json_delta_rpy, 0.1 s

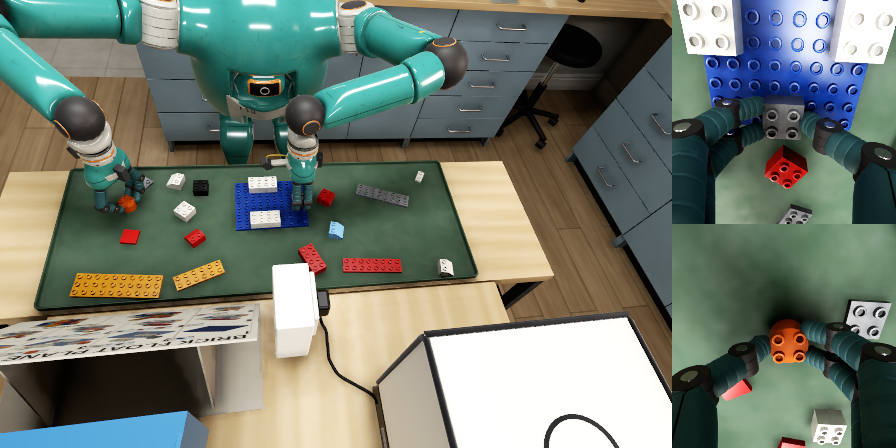R 470 -310 27, 0 0 -100, -85 53 0, 21, tips 0 -18 145, 12 21 146, -12 21 146. L 480 61 33, 2 0 -100, -100 0 -2, 25, tips 0 20 144, 12 -22 146, -12 -22 146. Base. Camera 1027 -29 778, -52 18 -83, 15 98 12

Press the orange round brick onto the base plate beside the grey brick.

{"right": {"grip": 0.05}, "left": {"grip": 0.08}}
